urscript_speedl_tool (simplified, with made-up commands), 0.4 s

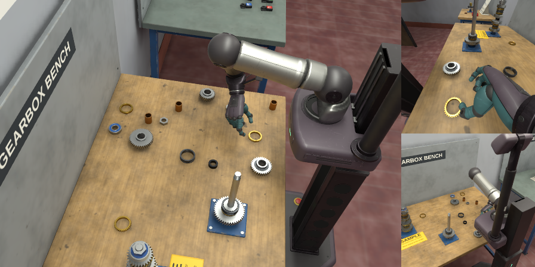R 256 1164 1027, 48 85 -24, -44 0 -90, 41, tips 15 9 117, 15 85 118, 6 44 75, -10 40 66, -21 39 60. Base. Camera 1236, 5 76 65, 100 -6 0

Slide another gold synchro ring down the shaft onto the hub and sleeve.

speedl(in_tool([-0.005, -0.039, 0.034, 0.03, 0.00, -0.04]), a=5)
rq_move(146)
set_thumb([0.000, 0.000, 0.000])
set_index([0.000, 0.000, 0.000])
set_middle([0.000, 0.000, 0.000])
set_ring([0.000, 0.000, 0.000])
set_little([0.000, 0.000, 0.000])
set_base([0.000, 0.000, 0.000])
